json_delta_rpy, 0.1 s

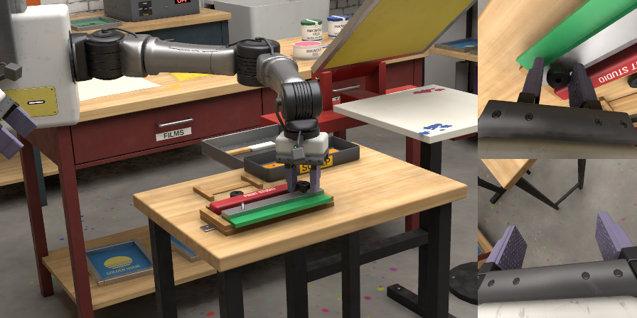R 492 57 198, 5 63 -77, 98 -19 -9, 94. L 525 593 53, 0 1 -100, -48 -88 0, 35. Camera 1976 240 608, -94 15 -32, 17 98 -6

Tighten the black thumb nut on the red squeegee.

{"left": {"rotation": {"roll": 0.0, "pitch": 0.1, "yaw": 12.0}}}
